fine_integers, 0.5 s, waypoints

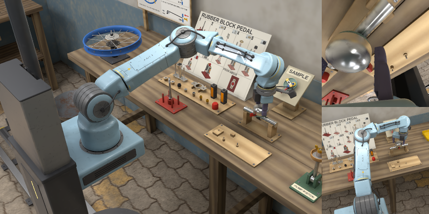R 551 -367 915, 0 0 -100, -58 -82 0, 70. Camera -431 -1065 1768, 49 66 -57, 77 -63 -7
55141,-36652,91453,-29906,9502,16,6952

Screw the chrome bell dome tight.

58932,-36726,91494,-30199,-8545,21,6953
